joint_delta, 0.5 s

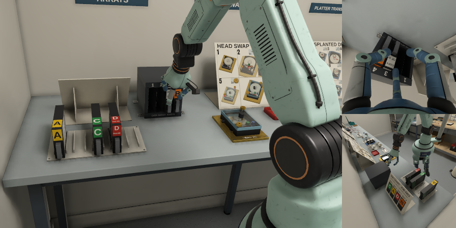R joints 48 28 103 3 18 -82, 382 -456 121, 25 -37 -90, 83 55 0, 52, tips 0 -29 147, 24 14 147, -44 14 147. Torso joints 280. Camera 111 520 560, 24 -86 -45, -95 -30 7

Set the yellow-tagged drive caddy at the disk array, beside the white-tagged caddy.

R383453457382617712494t500498500i503502500m515499500
